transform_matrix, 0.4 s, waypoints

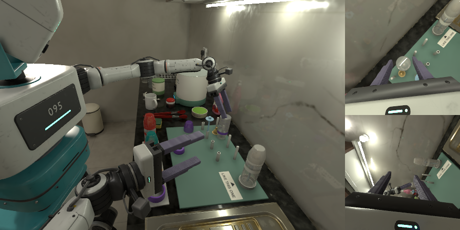R 527 1 274, 78 63 0, 0 0 -100, 78. L 686 423 163, 45 -21 -87, -44 -90 0, 68. Base. Camera 498 -359 589, -9 86 -51, 99 12 3
right matrix: 0.630 0.001 0.776 0.527 -0.776 0.001 0.630 0.001 -0.001 -1.000 0.002 0.274; gripper: 0.078
left matrix: 0.780 -0.436 0.448 0.686 -0.380 -0.900 -0.214 0.423 0.497 -0.003 -0.868 0.163; gripper: 0.068
base: 0.000 0.000 0.000

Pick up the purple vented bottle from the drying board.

right matrix: 0.631 0.001 0.776 0.527 -0.776 0.001 0.631 0.001 0.000 -1.000 0.001 0.274
left matrix: 0.780 -0.436 0.449 0.687 -0.380 -0.900 -0.214 0.422 0.497 -0.003 -0.868 0.130
